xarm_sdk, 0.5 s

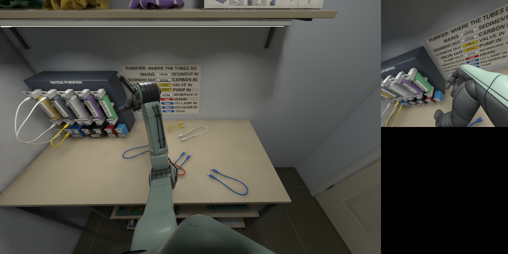R 599 -413 343, 73 36 -58, 27 -93 -24, 42, tips 19 15 142, 20 98 143, 8 53 90, -13 48 80. Base. Head -63 43. Camera 67 -75 715, 33 -66 -68, -89 -45 0
arm.set_servo_cartesian([599.1, -413.0, 342.5, -157.4, -51.0, -1.7])
arm.set_gripper_position(307)
arm.move_thumb(19.1, 14.5, 142.3)
arm.move_index(19.6, 97.9, 143.3)
arm.move_middle(7.6, 52.6, 89.7)
arm.move_ring(-13.3, 48.5, 80.1)
base.move(0.0, 0.0, 0.0)
head.move(-63.5, 42.9)

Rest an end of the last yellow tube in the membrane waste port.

arm.set_servo_cartesian([599.1, -413.2, 296.6, -157.3, -51.0, -1.7])
arm.set_gripper_position(309)
arm.move_thumb(19.1, 14.3, 142.3)
arm.move_index(19.3, 98.1, 143.5)
arm.move_middle(8.1, 52.1, 90.1)
arm.move_ring(-13.3, 48.5, 80.0)
head.move(-63.3, 42.9)
